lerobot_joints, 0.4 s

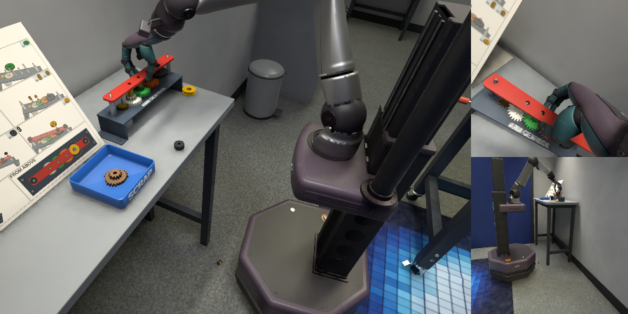R joints 44 35 79 92 -68 57 58, 615 72 934, 2 0 -100, 99 -14 2, 27, tips 15 25 124, 24 67 125, 6 67 125, -10 43 56, -22 42 51. Torso joints 492. Base. Camera 229 742 1357, 11 -72 -68, -96 -25 10
{"j1.pos": 44.0, "j2.pos": 35.3, "j3.pos": 78.9, "j4.pos": 92.0, "j5.pos": -67.8, "j6.pos": 57.1, "j7.pos": 58.4, "grip.pos": 28, "thumb_x.pos": 15.5, "thumb_y.pos": 25.3, "thumb_z.pos": 123.8, "index_x.pos": 23.6, "index_y.pos": 67.0, "index_z.pos": 125.2, "middle_x.pos": 6.3, "middle_y.pos": 67.0, "middle_z.pos": 125.1, "ring_x.pos": -10.5, "ring_y.pos": 43.3, "ring_z.pos": 55.7, "little_x.pos": -21.9, "little_y.pos": 41.6, "little_z.pos": 50.7, "t1.pos": 491.7, "forward.pos": 0.0, "left.pos": 0.0, "turn_left.pos": 0.0}

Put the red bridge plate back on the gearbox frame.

{"j1.pos": 43.7, "j2.pos": 35.8, "j3.pos": 78.4, "j4.pos": 93.0, "j5.pos": -68.8, "j6.pos": 56.3, "j7.pos": 59.5, "grip.pos": 14, "thumb_x.pos": 15.4, "thumb_y.pos": 27.3, "thumb_z.pos": 123.3, "index_x.pos": 23.6, "index_y.pos": 66.0, "index_z.pos": 124.7, "middle_x.pos": 6.3, "middle_y.pos": 66.6, "middle_z.pos": 124.7, "ring_x.pos": -10.3, "ring_y.pos": 42.7, "ring_z.pos": 55.7, "little_x.pos": -21.5, "little_y.pos": 41.6, "little_z.pos": 50.7, "t1.pos": 492.1, "forward.pos": 0.0, "left.pos": 0.0, "turn_left.pos": 0.0}
